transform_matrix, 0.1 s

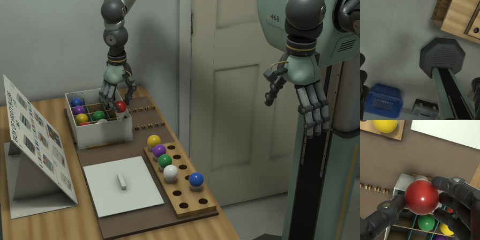R 481 -382 186, 0 1 -100, 100 9 0, 40, tips 0 -27 145, 23 23 146, 0 31 147, -23 24 146. L 396 295 447, 0 0 -100, 0 -100 0, 126, tips 0 76 145, 23 -74 147, 0 -74 147, -23 -74 147. Base. Camera 1145 987 1014, -47 -72 -51, -84 55 0
right matrix: -0.089 0.996 0.004 0.481 0.996 0.089 0.010 -0.382 0.009 0.005 -1.000 0.186; gripper: 0.040; thumb: 0.000 -0.027 0.145; index: 0.023 0.023 0.146; middle: 0.000 0.031 0.147; ring: -0.023 0.024 0.146
left matrix: 1.000 0.001 -0.003 0.396 0.001 -1.000 0.003 0.295 -0.003 -0.003 -1.000 0.447; gripper: 0.126; thumb: 0.000 0.076 0.145; index: 0.023 -0.074 0.147; middle: 0.000 -0.074 0.147; ring: -0.023 -0.074 0.147
base: 0.000 0.000 0.000

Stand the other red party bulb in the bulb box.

right matrix: -0.063 0.998 0.007 0.481 0.998 0.063 0.001 -0.435 0.000 0.007 -1.000 0.185; gripper: 0.025; thumb: 0.000 -0.021 0.143; index: 0.023 0.024 0.146; middle: 0.000 0.022 0.145; ring: -0.023 0.024 0.145
left matrix: 1.000 0.001 -0.004 0.396 0.001 -1.000 0.004 0.295 -0.004 -0.004 -1.000 0.447
